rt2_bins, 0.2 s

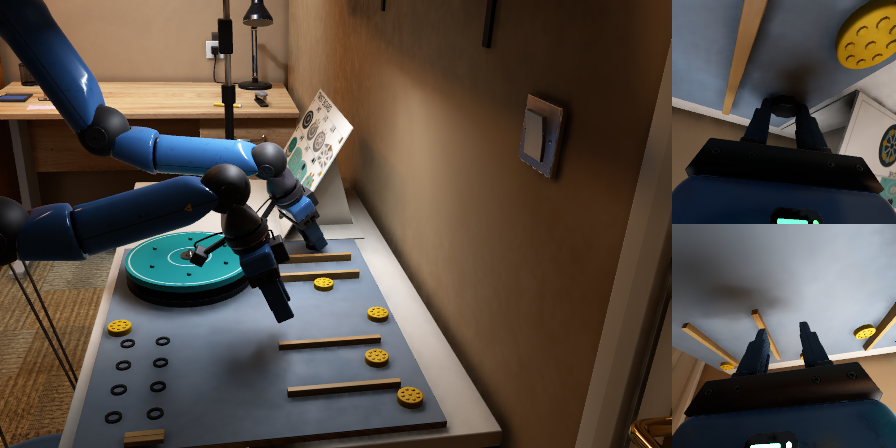R 567 -160 850, 39 0 -92, 0 100 0, 43. L 673 177 812, 47 19 -86, -37 93 0, 36. Base. Camera 474 -1076 1388, 18 90 -39, 98 -18 4

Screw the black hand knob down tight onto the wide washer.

0 128 128 128 128 128 128 138 125 127 134 128 128 128 255 128 128 128
